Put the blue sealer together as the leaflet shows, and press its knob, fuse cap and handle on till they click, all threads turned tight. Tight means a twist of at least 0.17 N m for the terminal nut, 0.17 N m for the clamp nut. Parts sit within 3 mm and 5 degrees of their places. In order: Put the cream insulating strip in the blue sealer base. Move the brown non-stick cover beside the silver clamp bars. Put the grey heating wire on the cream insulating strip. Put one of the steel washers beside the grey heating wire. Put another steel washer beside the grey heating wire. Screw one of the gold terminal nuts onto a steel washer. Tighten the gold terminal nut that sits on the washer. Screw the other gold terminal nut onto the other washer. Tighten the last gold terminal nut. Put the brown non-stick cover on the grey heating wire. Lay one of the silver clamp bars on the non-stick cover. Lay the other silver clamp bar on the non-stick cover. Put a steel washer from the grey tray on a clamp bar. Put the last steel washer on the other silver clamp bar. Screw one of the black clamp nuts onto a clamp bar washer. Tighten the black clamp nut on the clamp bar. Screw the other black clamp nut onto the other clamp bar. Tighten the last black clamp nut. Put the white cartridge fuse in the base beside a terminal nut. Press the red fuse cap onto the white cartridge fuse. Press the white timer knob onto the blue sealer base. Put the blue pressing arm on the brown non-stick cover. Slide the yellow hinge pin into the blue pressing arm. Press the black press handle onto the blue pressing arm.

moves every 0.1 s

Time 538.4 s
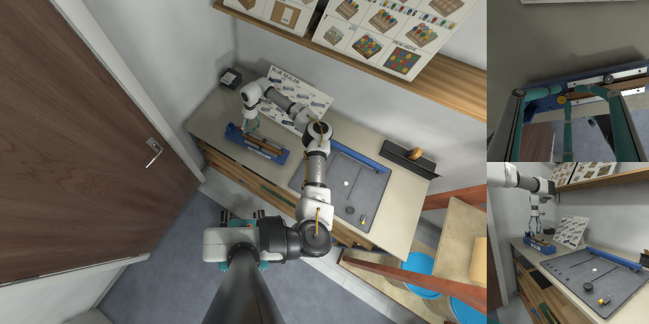C569 R511745398501600495535495406032t500478700i520511699m480511700e571662341

R567501461e574498474
R567502461500500500500e571499469
R567502461
R567502462
R566502462
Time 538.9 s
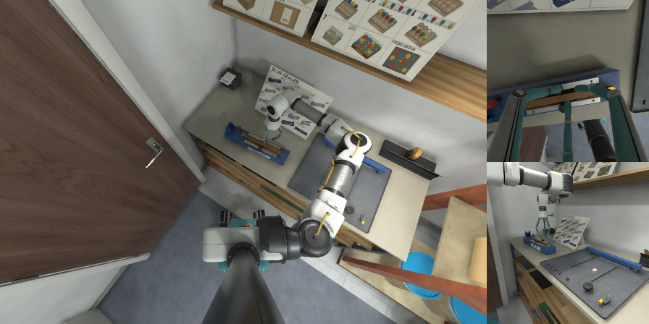C569 R540746382501600496535496406032t500478700i520511699m480511700e602660327

R566502462500499500500
R566502462
R567503462
R567504461
R567506461
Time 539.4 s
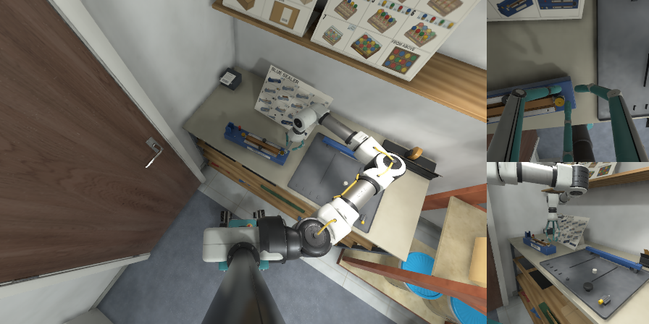C568 R566748368500600497535497407032t500478700i520511699m480511700e624660305

R566507462500500500500
R566508462
R566509462
R567510462
R567510463501500499500
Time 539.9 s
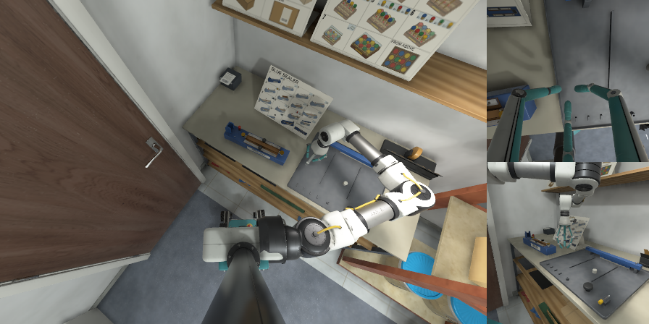C568 R598753350500600497535498407032t500478700i520511699m480511700e638659279

R566510462
R566510462501499500500
R566510462
R566510462
R566510462
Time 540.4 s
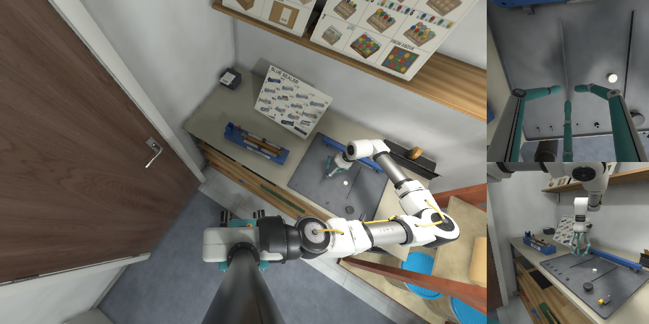C568 R626758335500600499536499407032t500478700i520511699m480511700e642655255

R565510463501500499500
R561509465
R550510471
R535512480
R520513488
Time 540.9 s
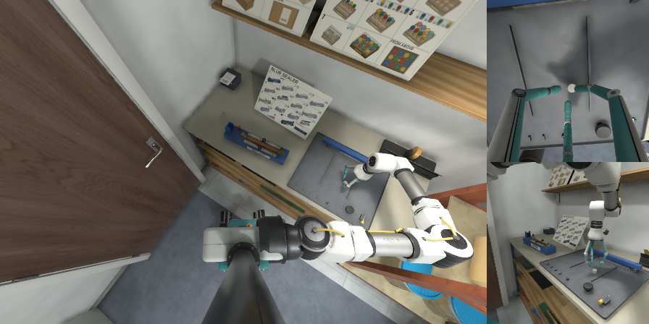C568 R648763323500600499536499407032t500478700i520511699m480511700e642651243

R509510494
R502505497
hold
hold
hold
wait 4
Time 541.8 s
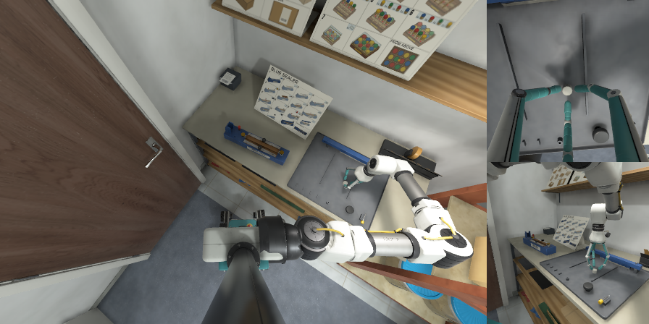C568 R650765322500600499536499407032t500478700i520511699m480511700e642652243

R498505500501500500500
R498511501
R499514501501499500500
R499511500
R498507500501500500500
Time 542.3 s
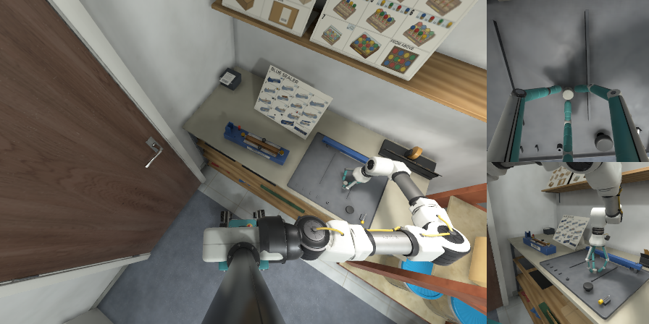C568 R650770322500600500537500407032t500478700i520511699m480511700e642652244

R498503499
R499501499
hold
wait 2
Rt500506500i496498500m505497500
hold
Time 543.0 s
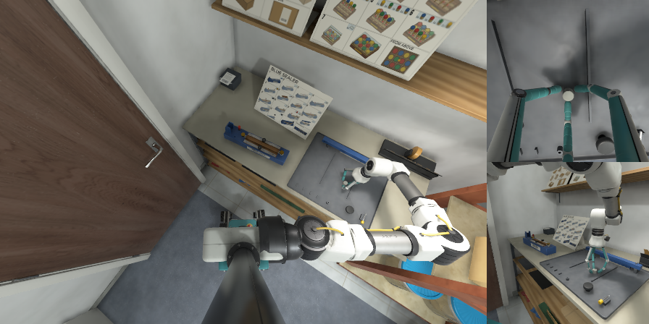C568 R650771322500600501536501407030t500479700i519511699m481511700e642652245

Rt500506500i496498500m505497500
Rt500503500i496498500m504498500
Rt500504499i496498499m505497499
Rt500508497i491495497m510494496
Rt500510496i488493495m512493494
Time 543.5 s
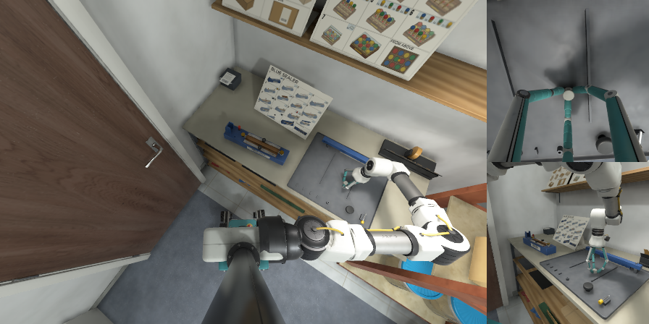C568 R650771322500600501536501407019t500485699i515509699m486508700e642652245

Rm512493495
R498496499i488493495
R498492499
R499485499t500509497i487492495m513493495
R499477499
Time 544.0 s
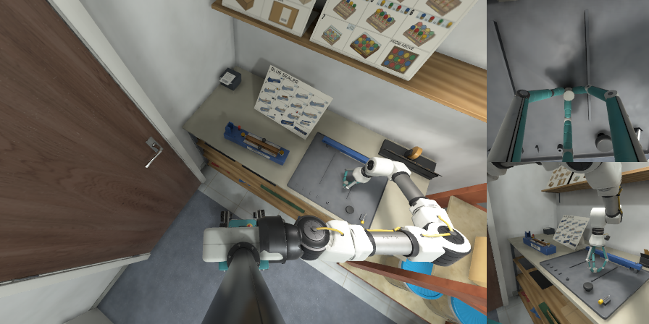C568 R650769322500600501536500407018t500486699i514509699m487507699e642652244

R499477499
R498484499t500510497m514493495
Ri486492495
Ri486491495m514492495
Rm515492495
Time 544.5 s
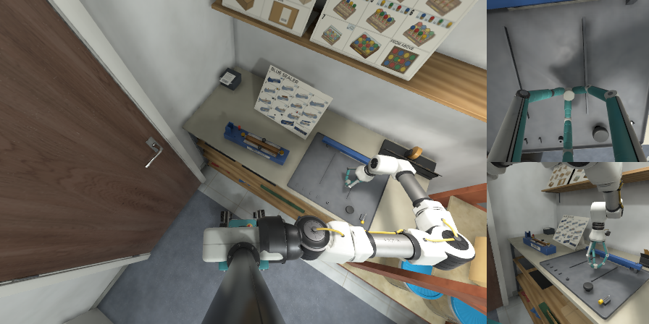C568 R650764322500600501536501407017t500486699i514509699m487508699e642651242

Rt500511496i485491494m515492494
R497498500i484491494
R486496505m515491494
R471493512i483490494m516491494
R453489520
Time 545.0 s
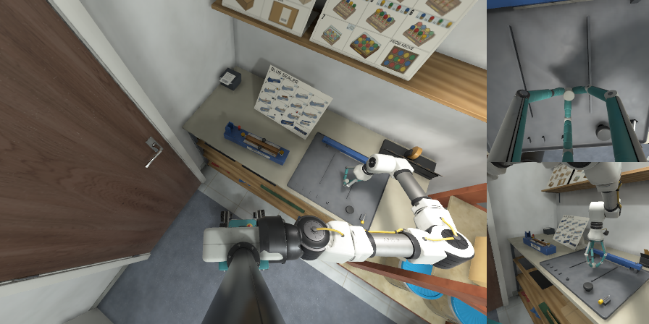C568 R646763324500600501536501407017t500486698i514509699m487507699e642651243

R440486525499500501500
R432485528
R430484529
R429484530
R429484530
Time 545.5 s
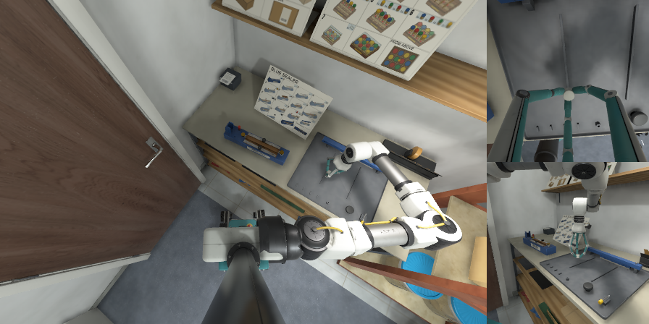C568 R619757336499600500536500407017t500486698i514509699m487507699e642655255

R429485529499501501500
R429485530e491510551
R430485530e487511553
R430484530e483508556
R429485528499500501500
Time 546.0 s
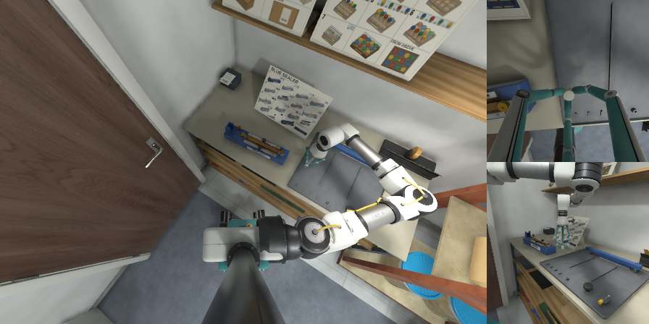C568 R592752348499600499535500406017t500486698i514508699m487507699e638660278

R429487529
R429489530
R429491530
R429493530500501500500
R428495529t500511497i483490493m517492494e456507556
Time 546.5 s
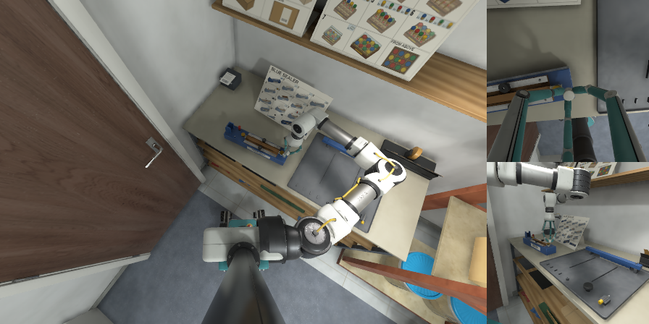C568 R562747361498600498535499406017t500486698i514508699m487507699e624665304

R428497529e453505553
R428498529500500501500e449504550
R428498530
R428498530500500501500
R428499529
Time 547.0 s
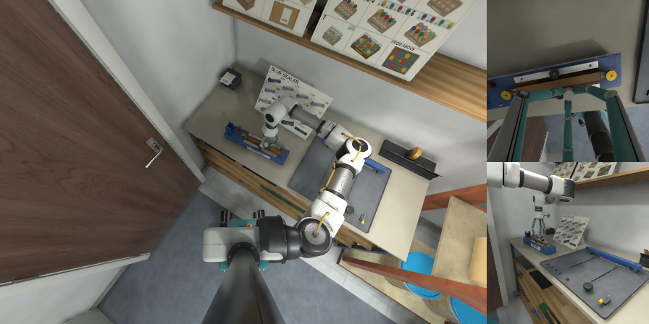C568 R529747376497600497535498406017t500486699i515508699m488508699e602667326

R429500529500501501500
R429501529
R430503529
R433506528
R439508525
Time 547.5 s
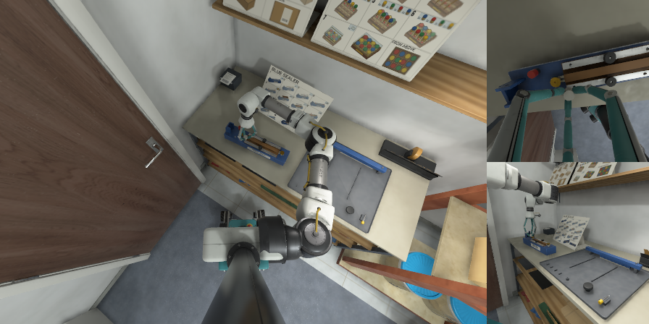C569 R499748389497600495534497406017t500486699i515508699m488508699e573669339

R453510518
R469511511501500501500
R484510506
R494507502
R498503500
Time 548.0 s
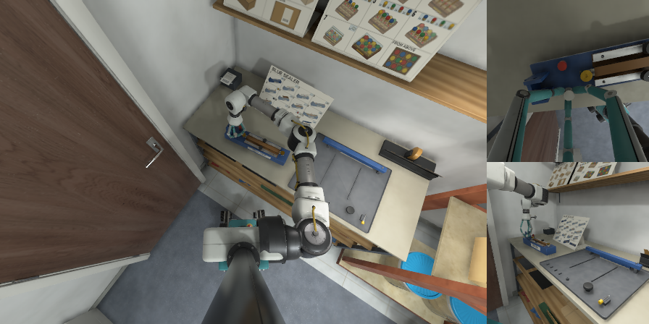C569 R487753395496600496534497406017t500486699i515508699m488508699e559671342

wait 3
R499499499
Rt500510497i482490493m516492494
hold
hold
R498501499499500498500t500517494i474486488m524488490
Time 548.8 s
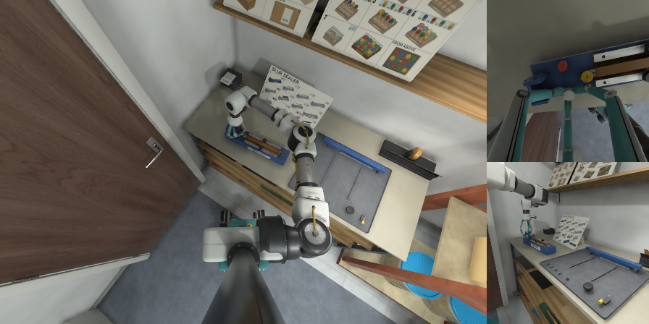C569 R486753395496600496534498406017t500486699i514508699m488508699e559671342

R498503498498500496500t500519493i471485486m526486488
R498505498i471484486m527486488
R499505499
R499506499t500520492i471483485m529486486
R499507499i470483485
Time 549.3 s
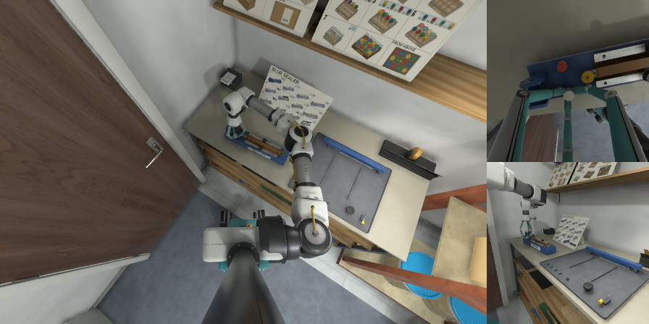C569 R486756395499600494534495406016t500487698i514509698m488507699e555672342

R499508499i470482485m530485486
R499508499t500522492i467481483m532484485
R500508499i467480483m533483484
R500508499
R500508499
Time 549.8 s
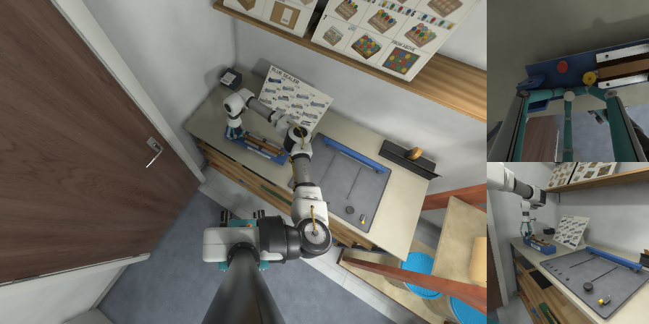C568 R486758395499600495534495406016t500488698i514509698m488507699e555673343

hold
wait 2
R500504499
R500501499
R500498499
R500497499m533484484
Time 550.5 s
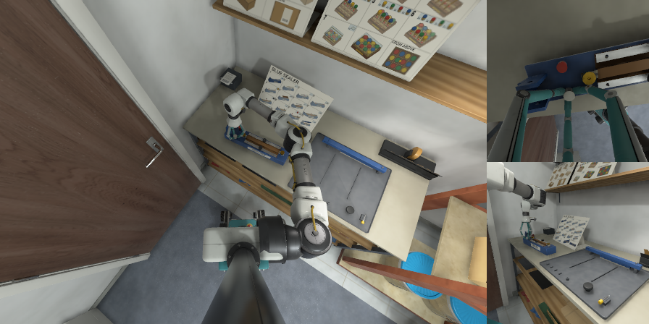C568 R486758395499600494534495406016t500488698i514509698m488507699e554673342

hold
hold
R499497499
hold
hold
R499498499t500511496i483489493m518492493
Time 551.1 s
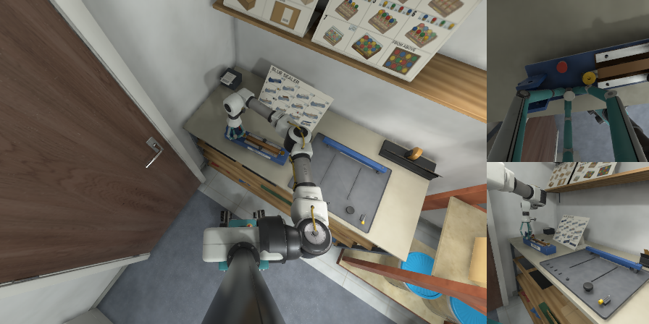C569 R486758395499600494534495406018t500487698i514509699m487508699e555673342

R499499499t500499500i499500500m500499500
Ri501500500m499500500
Rt500499500i501500500m499500500
Rt500498500i501500500m499501500
R500498498t500497500i502501500m498501500
R500489498m498501499
R500480499t500498500
R499481499t500498501m498501500
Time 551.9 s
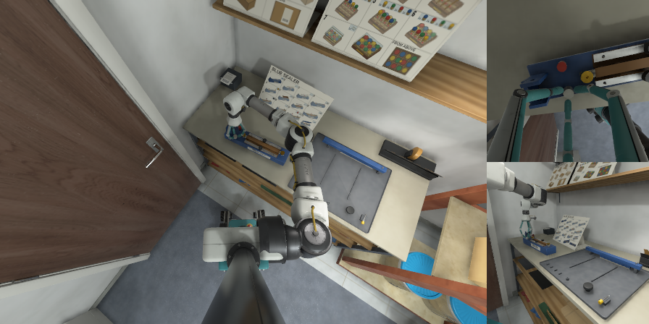C569 R487754395499600494534495406026t500482698i518511699m483510699e556672342

Rt500497501i500499500
Rt500497501
R499498499i501500500
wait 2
R509493497500502500500t500494500i505503500m494503500
R522488495500504500500t500488500i510505500m490506500
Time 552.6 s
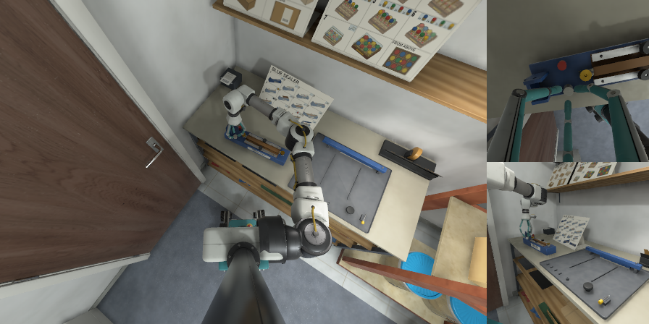C569 R487752394499600494534495406032t500478699i520512699m481511699e557670342

R542488492500506500500t500489500i510505500m490506500
R558493489500508499500
R569497487500510499500t500498500
R573499487500511499500
R573499486500511499500
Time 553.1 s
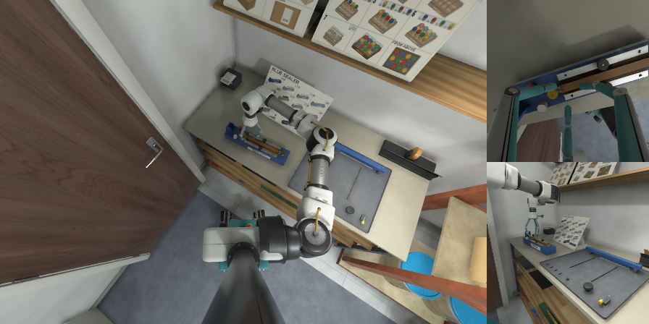C569 R511749390499600495522496402054t500467699i529517699m471517699e580669337

R572499486499511499500
R572500486499510499500
R572500486500510499500
R572501486500511499500
R573501486500511499500
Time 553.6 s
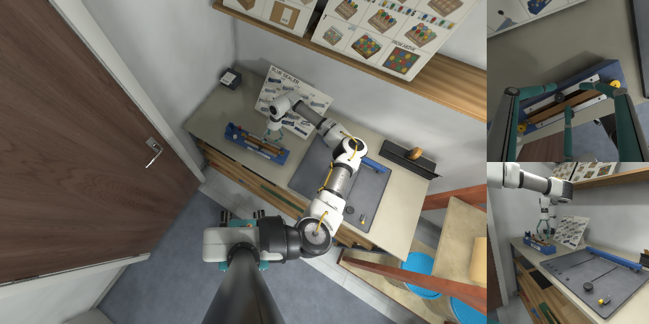C569 R542750385499600496506496400054t500466699i529517699m471517699e604668324

R573501486500511499500
R573501487500510500500e541494462
R572501487500510500500
R572501487500511499500
R572502486500511499500
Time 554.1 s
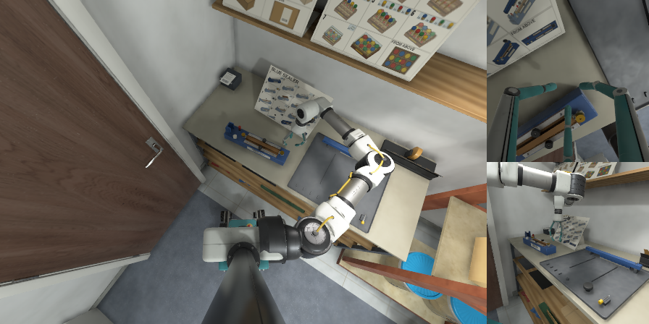C568 R574751380499600496490496401054t500466699i529517699m471517699e622665308

R572501486501511499500
R573501486501510499500
R573501486501510499500
R573501486500511499500
R572501487501511499500
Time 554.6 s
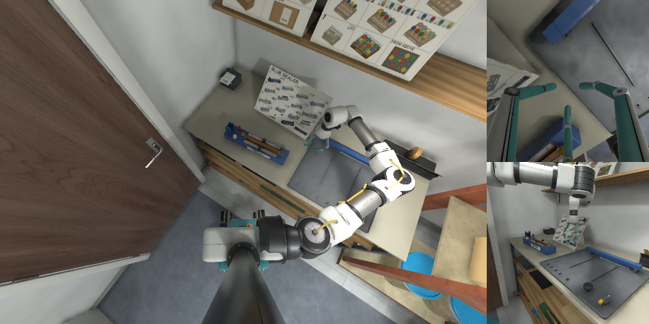C568 R605752374499600497474497403054t500466699i529517699m471517699e632664292

R572501487501511499500
R572501486501511499500
R573501486501511499500
R572501486501510499500
R573501486500510499500e503497492
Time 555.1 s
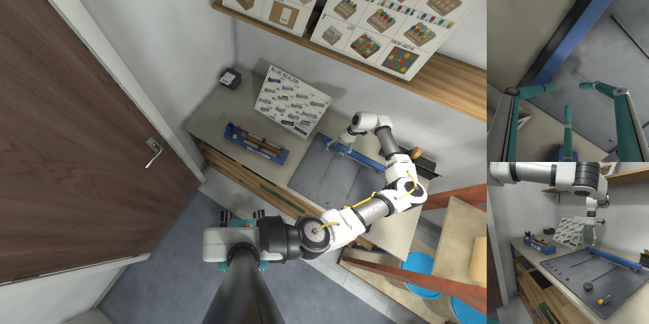C568 R637753369499600498459498409054t500466699i529517699m471517699e636663282

R572501487500510499500
R567500488501510498500
R559501488501509498500
R544505490501507498500
R528509493
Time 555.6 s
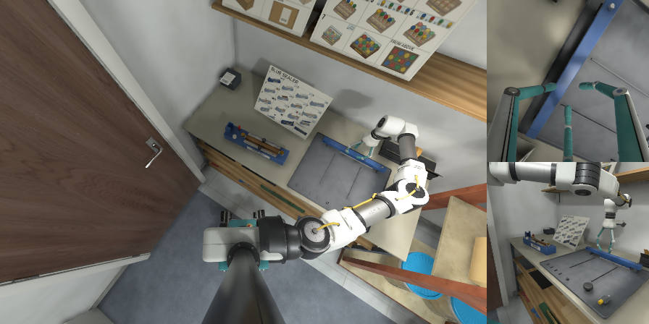C568 R663754364500600499447499415054t500466699i530517699m471517699e636662281

R513510497500502499500
R505507498
hold
hold
hold
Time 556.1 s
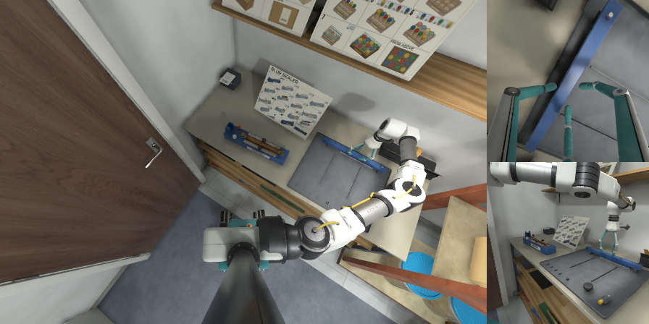C568 R668758363500600499445499417054t500466699i530517699m471517699e635664282

R498498499
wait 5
R498498499
hold
hold
R498506499501500500500
R499513499502500500500
R499517499
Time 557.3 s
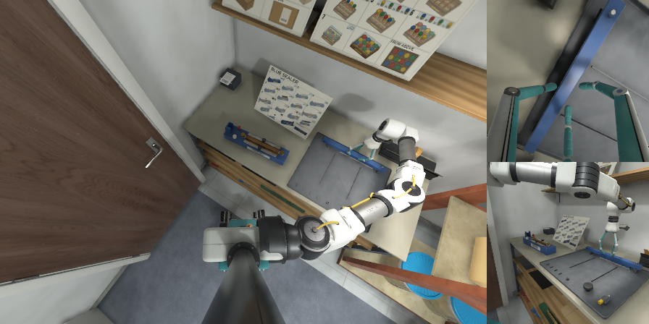C568 R668760364500600500445500417054t500466699i530517699m471517699e635665283

R499514499
R498510499501499500500
R498505499
R499502499
hold
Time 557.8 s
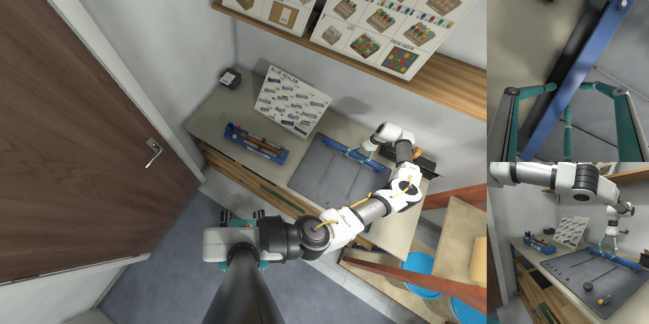C568 R668765364500600501446501416054t500466699i530517699m471517699e635666283

hold
hold
Rt500505500i495498500m504497500
Rt500511500i491495500m509494500
Rt500512500i490495500m510494500
Rt500512500i490494500m499500500
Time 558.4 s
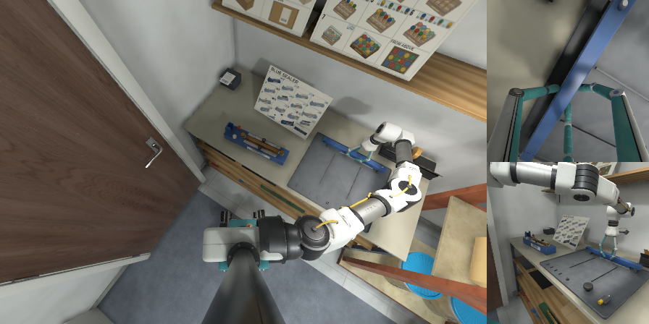C568 R668765364500600501446501416041t500474700i524514699m476514700e635667283

Rt500502499i499498499m501498499
Rt500517494i484488493m519487493
Rt500531487i466477483m539475482
Rt500542481i456470475m546470474
R498495498t500544480i469471481m530471481
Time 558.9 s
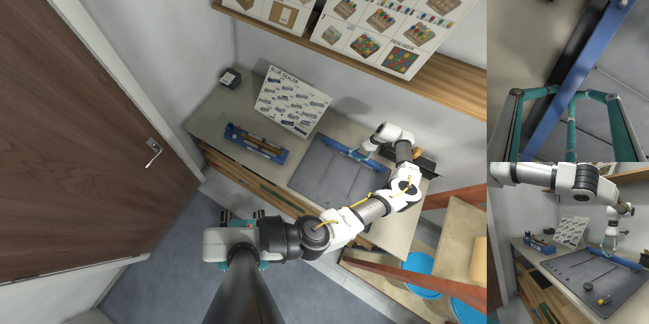C568 R668765364500600501446501416020t500476699i505512694m496512694e635667283

R498490498t500543481i479470485m520470485
R498481499t500541483i480469485m519469486
R498471499i470473481m529473481
R498470499
R499478498
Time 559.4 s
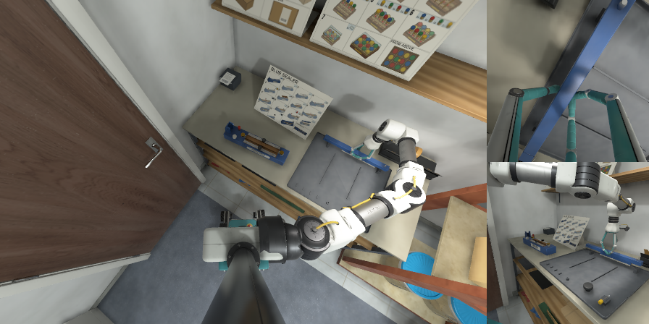C568 R668759364500600501446501416020t500476698i504512695m496512694e636664281

hold
hold
hold
R498481499
R496466499
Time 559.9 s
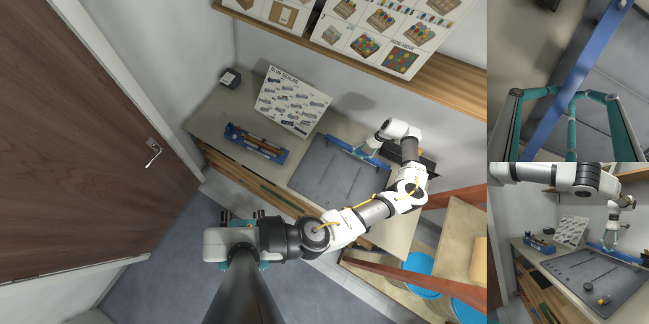C568 R668756364500600501446501416020t500476698i504512695m497512694e636663280

R484453496
R470452493
R455463489
R444475488
R437485488500499500500
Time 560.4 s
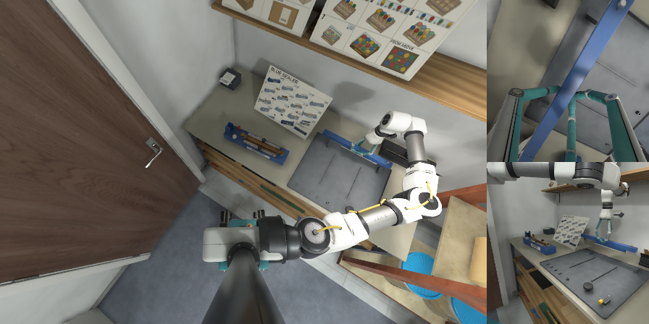C568 R655740361501600501446501416020t500476698i504512695m497512694e639657272

R435489491
R434492496
R432494503500499501500
R430496509
R430497511500498500500e494502523
